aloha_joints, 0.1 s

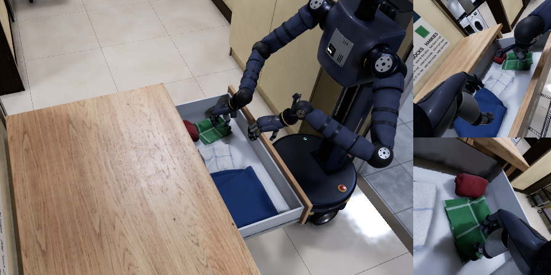R joints 40 18 -64 79 11 -88 95, 558 -122 670, -7 6 -100, 74 -66 -9, 29, tips 15 25 124, 21 69 125, 4 69 125, -12 70 122, -28 72 109. L joints 40 49 -48 118 46 -65 23, 513 151 864, 8 -4 -100, -84 53 -9, 65, tips 15 -7 124, 21 -86 125, 4 -86 125, -12 -86 122, -26 -83 111. Torso joints 651. Base. Camera 1206 1046 2046, -30 -60 -74, -92 38 6
[0.694, 0.851, -0.838, 2.064, 0.810, -1.133, 0.408, 0.67, 0.015, -0.007, 0.124, 0.021, -0.086, 0.125, 0.004, -0.086, 0.125, -0.012, -0.086, 0.122, -0.026, -0.083, 0.111, 0.698, 0.312, -1.124, 1.376, 0.199, -1.536, 1.660, 0.31, 0.015, 0.025, 0.124, 0.021, 0.069, 0.125, 0.004, 0.069, 0.125, -0.012, 0.070, 0.122, -0.028, 0.072, 0.109, 0.651, 0.000, 0.000, 0.000]

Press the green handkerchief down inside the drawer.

[0.693, 0.850, -0.838, 2.064, 0.810, -1.133, 0.408, 0.67, 0.015, -0.007, 0.124, 0.021, -0.087, 0.125, 0.004, -0.087, 0.126, -0.012, -0.087, 0.122, -0.027, -0.086, 0.109, 0.693, 0.309, -1.126, 1.367, 0.193, -1.526, 1.663, 0.31, 0.015, 0.024, 0.124, 0.021, 0.069, 0.125, 0.004, 0.069, 0.125, -0.012, 0.070, 0.122, -0.028, 0.073, 0.109, 0.651, 0.000, 0.000, 0.000]
